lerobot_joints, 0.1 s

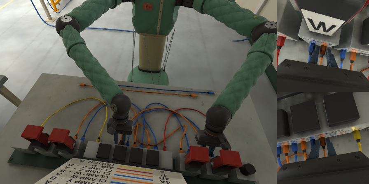R joints 91 22 -103 72 -111 59 -123, 1051 -60 57, 50 1 -87, 3 -100 0, 24. L joints 94 41 -108 76 -105 52 -135, 1042 334 52, 50 1 -87, 3 -100 0, 24. Torso joints 617. Base. Camera 1254 53 764, -59 -8 -81, -15 99 1
{"right_j1.pos": 91.0, "right_j2.pos": 21.9, "right_j3.pos": -103.1, "right_j4.pos": 71.6, "right_j5.pos": -111.0, "right_j6.pos": 59.1, "right_j7.pos": -122.7, "right_grip.pos": 22, "left_j1.pos": 93.6, "left_j2.pos": 40.8, "left_j3.pos": -107.7, "left_j4.pos": 75.9, "left_j5.pos": -105.2, "left_j6.pos": 52.2, "left_j7.pos": -134.8, "left_grip.pos": 22, "t1.pos": 617.5, "forward.pos": 0.0, "left.pos": 0.0, "turn_left.pos": 0.0}

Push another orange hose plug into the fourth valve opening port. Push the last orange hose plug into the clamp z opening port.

{"right_j1.pos": 91.3, "right_j2.pos": 22.1, "right_j3.pos": -103.0, "right_j4.pos": 72.1, "right_j5.pos": -111.0, "right_j6.pos": 59.4, "right_j7.pos": -122.6, "right_grip.pos": 22, "left_j1.pos": 94.0, "left_j2.pos": 41.2, "left_j3.pos": -107.7, "left_j4.pos": 76.6, "left_j5.pos": -105.3, "left_j6.pos": 52.6, "left_j7.pos": -134.5, "left_grip.pos": 22, "t1.pos": 617.6, "forward.pos": 0.0, "left.pos": 0.0, "turn_left.pos": 0.0}
